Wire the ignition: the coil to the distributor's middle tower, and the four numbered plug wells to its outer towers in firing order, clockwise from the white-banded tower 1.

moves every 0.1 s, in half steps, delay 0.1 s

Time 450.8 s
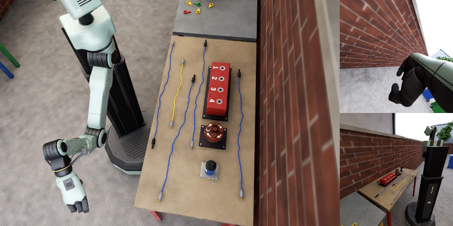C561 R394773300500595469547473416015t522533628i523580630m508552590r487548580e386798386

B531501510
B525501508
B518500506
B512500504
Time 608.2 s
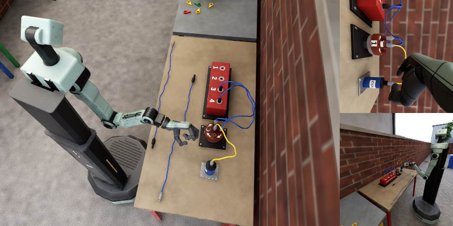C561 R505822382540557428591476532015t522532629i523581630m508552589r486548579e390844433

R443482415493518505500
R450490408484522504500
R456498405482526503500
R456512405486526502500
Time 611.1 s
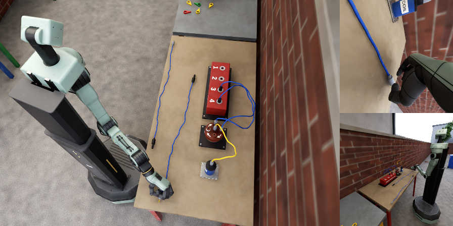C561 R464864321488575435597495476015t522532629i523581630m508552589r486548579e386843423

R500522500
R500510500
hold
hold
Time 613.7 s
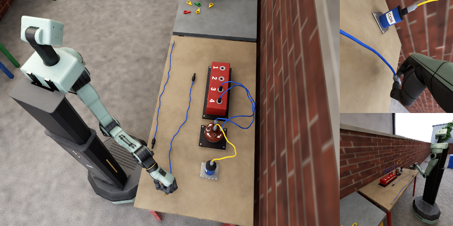C561 R473854328493584446595489471003t521539628i524572631m508552578r486550570e391842420

R553462545529510479500m500502498r500501498
R553466545529512479500t503516492i503484491
R555468544527510480500t503520490i504481488m500501499
R553470545527510480500t503516492i504484491r500501500
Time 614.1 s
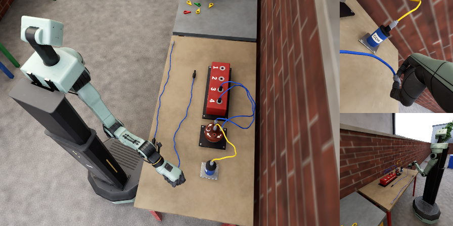C561 R484847337502593463591483461004t522539628i524572631m508554576r486551567e398839416

R551472547529510479500t503520490i504481488
R551472547529510479500t504522488i503478486
R552472549527510480500t505524487i500476483
R552474551528510482500t506521489i503478485
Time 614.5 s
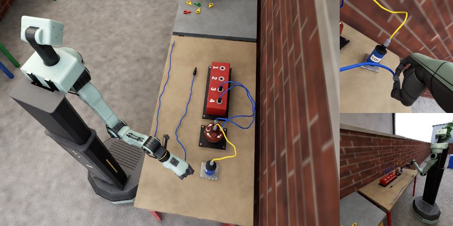C561 R498840350516598486583479449003t520540627i526571631m508554575r486552567e404837414

R552476553529510479500t506525485i506475482
R550478551529510479500t506528482i506473480
R550478551527510480500t506531479i507471477
R550478553527510480500t506530481i507472479
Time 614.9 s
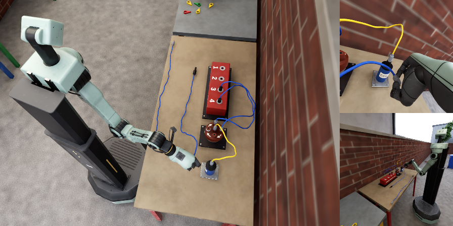C561 R510835362530595505576480438004t521540629i524571631m508554575r486552567e408835415

R549480555529510479500
R548482554527510480500t506531480i507471477
R546484554527510480500t506531479
R547484556529510479500t505528482i506473480
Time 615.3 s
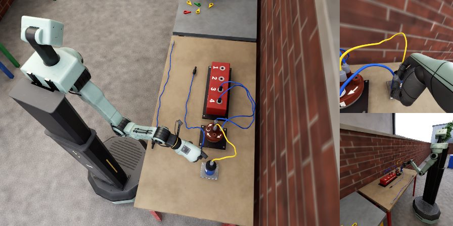C561 R522830375544587521567483428004t522540629i524571631m508554575r486552567e411835417

R547486558529510479500t506531479i507471477
R545488558527510480500t505528482i506473480
R545492558527512480500t505525484i505475482
R543496556525510480500t504522487i504478485
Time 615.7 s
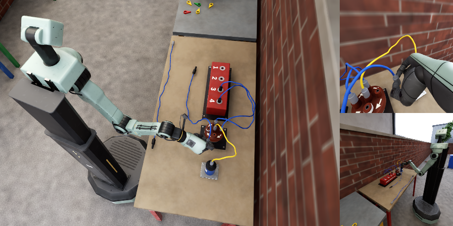C561 R533826388559573535559490420004t522540629i524571631m508554575r486552567e412835421

R538502553520508483500t504519490i504481488m500501499r500500499
R530508542515506490500t503515492i502485490
R521512529t503514493i503485491
R511512517m500499501r500500501
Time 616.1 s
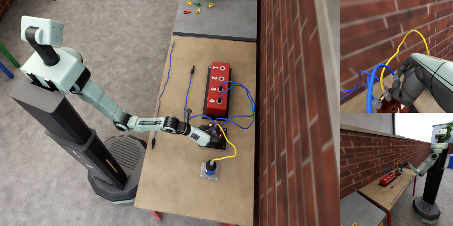C561 R542826400569560541553497415005t522539629i524571631m508555575r486552566e412836426

R503508508
R500504500
hold
hold
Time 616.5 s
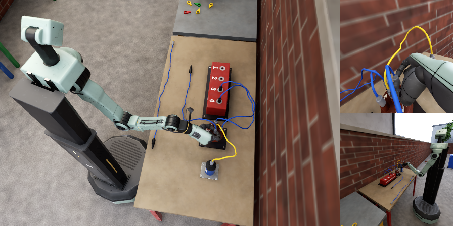C561 R543828402569559541553497415004t522539629i526571631m508554576r486552567e412836427

hold
hold
R498508498503504504500
R496516499503506508500
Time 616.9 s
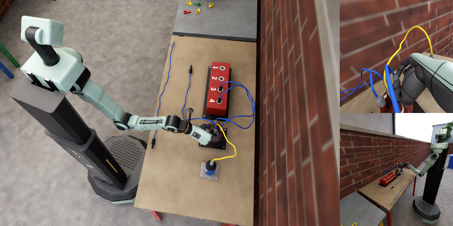C561 R543828402569559541553497415004t522539629i526571631m508554576r486552567e412836427

R496518501503504506500
R498514500
R500510500500500502500
R500508500
